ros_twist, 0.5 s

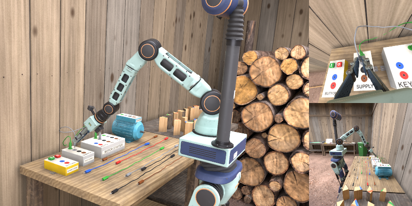R 689 153 118, 69 10 -71, 13 -99 -1, 13. Base. Camera -438 1335 646, 49 -85 -19, -86 -51 6

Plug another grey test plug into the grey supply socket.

twist: {linear: {x: 0.000, y: 0.000, z: -0.006}, angular: {x: 0.00, y: 0.00, z: 0.00}}
gripper: {position: 0.007}
cmd_vel: {linear: {x: 0.000, y: 0.000}, angular: {z: 0.000}}
